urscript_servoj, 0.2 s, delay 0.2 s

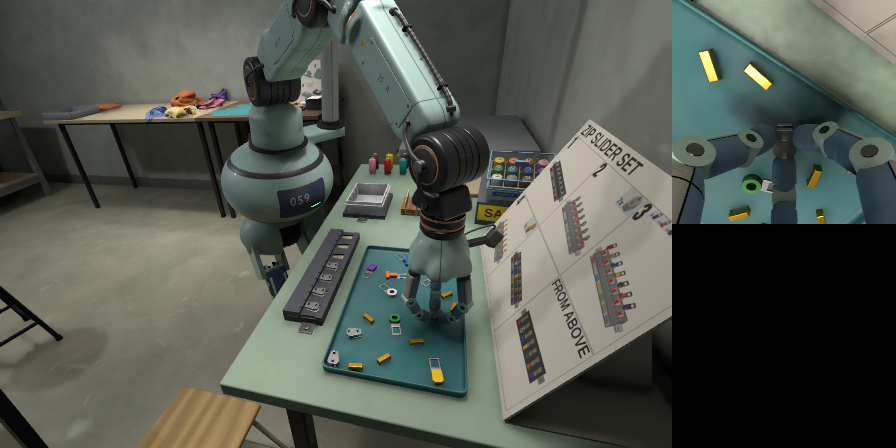R joints 5 53 73 1 47 42, 598 -60 32, 0 0 -100, 67 -74 0, 15, tips 0 -15 146, 13 8 146, -14 8 146. Torso joints 288. Base. Camera 878 -403 433, -75 46 -48, 56 82 -8
servoj([0.0944, 0.9225, 1.2729, 0.0091, 0.8248, 0.7339])
rq_move(229)
set_thumb([0.000, -0.015, 0.146])
set_index([0.013, 0.008, 0.146])
set_middle([-0.014, 0.008, 0.146])
set_torso([0.288])
set_base([0.000, 0.000, 0.0000])

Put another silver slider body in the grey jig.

servoj([0.1108, 0.7637, 1.5543, 0.0144, 0.7014, 0.1150])
rq_move(255)
set_thumb([0.000, -0.011, 0.145])
set_index([0.008, 0.004, 0.144])
set_middle([-0.010, 0.006, 0.144])
set_base([0.000, 0.000, -0.0002])
